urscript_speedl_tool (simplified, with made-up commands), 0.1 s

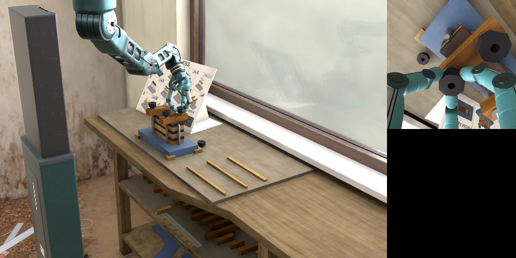R -58 729 2066, 0 100 1, -71 -1 71, 29, tips 0 -22 152, 19 11 151, -22 12 152. Base. Camera 926, 0 37 93, 100 0 0

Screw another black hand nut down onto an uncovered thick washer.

speedl(in_tool([0.008, -0.005, 0.000, -0.03, -0.04, 0.36]), a=5)
rq_move(230)
set_thumb([0.000, -0.060, 0.020])
set_index([0.069, 0.040, 0.030])
set_middle([-0.090, 0.050, 0.040])
set_base([0.000, 0.000, 0.00])
